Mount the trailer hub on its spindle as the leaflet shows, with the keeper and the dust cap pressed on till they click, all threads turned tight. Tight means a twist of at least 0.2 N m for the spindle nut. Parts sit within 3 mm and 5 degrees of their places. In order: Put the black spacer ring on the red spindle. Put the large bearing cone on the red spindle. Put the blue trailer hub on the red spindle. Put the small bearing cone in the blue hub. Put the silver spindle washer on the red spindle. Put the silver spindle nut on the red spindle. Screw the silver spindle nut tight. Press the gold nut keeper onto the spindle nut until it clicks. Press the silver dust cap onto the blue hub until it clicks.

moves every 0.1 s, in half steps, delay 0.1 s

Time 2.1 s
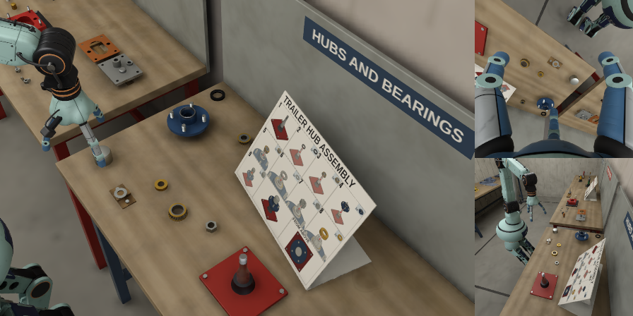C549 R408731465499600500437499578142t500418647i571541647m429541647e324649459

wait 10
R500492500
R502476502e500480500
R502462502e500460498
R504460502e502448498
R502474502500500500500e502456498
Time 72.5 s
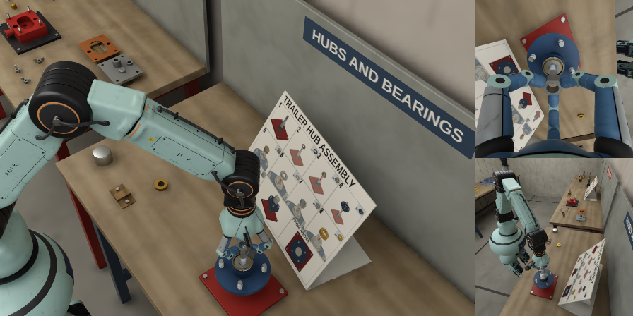C549 R498769416500600499405500532022t500478631i516509632m484508632e424661422

R498530500
R498522500500498500500
R500518500
R500518500
R500518500
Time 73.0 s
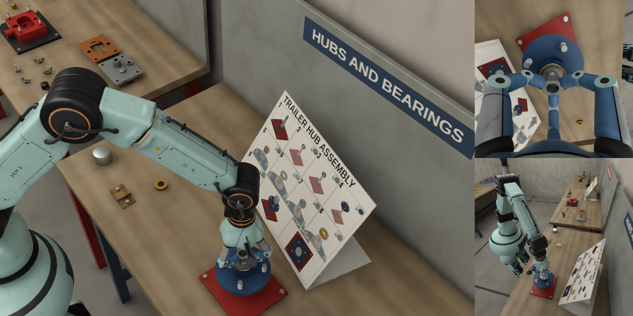C549 R498777416500600499404500529022t500478631i516509632m484508632e428664422

R500516500
R500510500
hold
hold
R500502500500524500500t500513492i482489486m518490486
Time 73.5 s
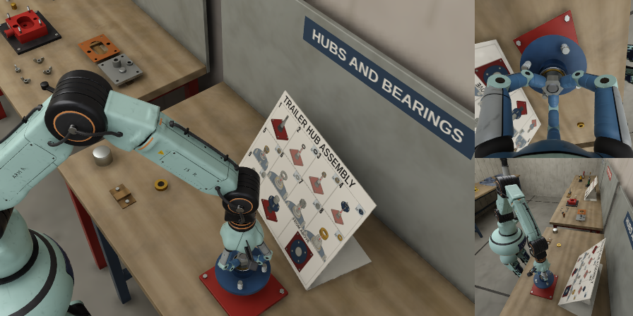C549 R498780416500600500404500529022t500478631i516509632m484508632e429665422

R500502502502550500500t500517489i478487481m523487480
R500502502502578500500
R502502500500600500500
R502502500500608500500
R502502500500610500500
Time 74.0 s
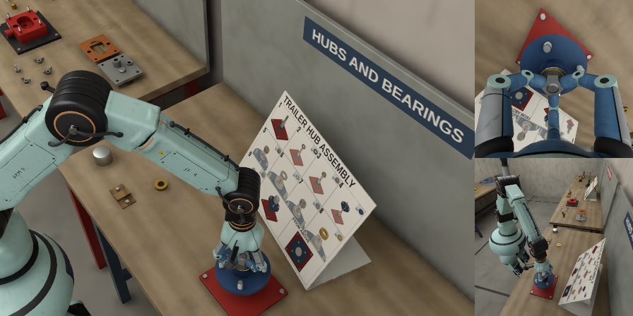C549 R498781416500600500441500581022t500479631i516509632m484508632e429665422

R502502498500612500500
R502502498500614500500
R502502498502612498500
R502502496502612498500
R500502496500612500500
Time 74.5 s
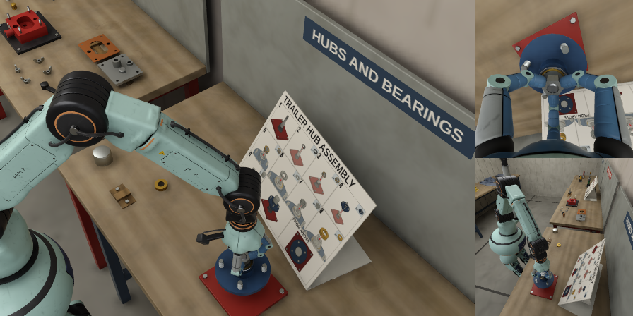C549 R499781416501600500539500592022t500479631i516509632m484509632e430666422

R500502496500612500500
R500502496502614500500
R498502496502612500500
R498502496500612500500
R498502496500612500500
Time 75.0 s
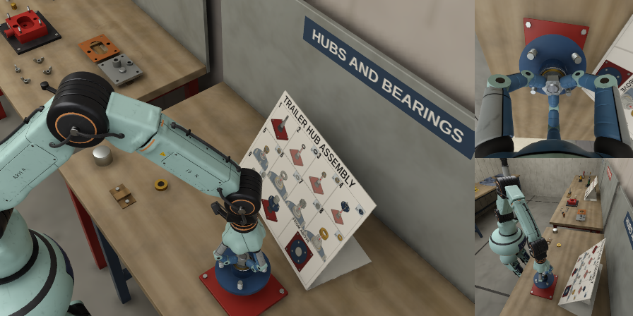C549 R499781416500600500599500511022t500479631i516509632m485509632e430666422

R496502496500612498500
R496502496500610498500
R496502496502610500500
R496502496502610500500
R494502498500612500500
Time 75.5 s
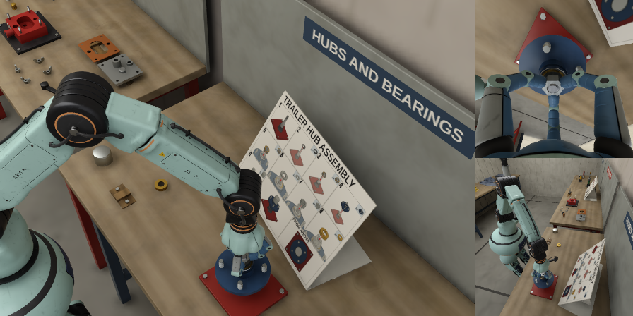C549 R499781415500600500560500420022t500479631i517509632m485509632e430666421

R494502498500612500500
R494502500500610500500
R494502500500612498500
R496502500500612498500
R496502502500610500500
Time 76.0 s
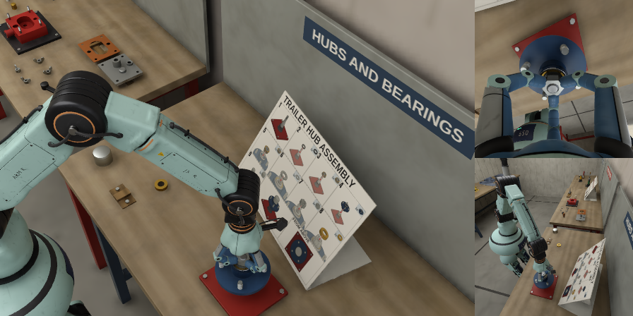C549 R498781416500600500460500408022t500479631i517509632m485508632e429665421

R496502502500610500500
R496502502500608500500
R498502502500588500500
R498502502500564500500
R498502500500534500500
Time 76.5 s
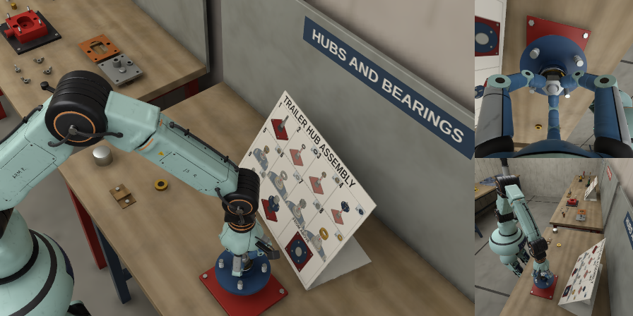C549 R498781416500600500403500476022t500479631i516509632m485508632e429665422

R498502500500512500500
hold
hold
R498502500500498500500t500509495i487492491m513492491
R498502500500496500500t500500499i499500500m501500500
R498502500500496500500t500498500i502501500m498501500
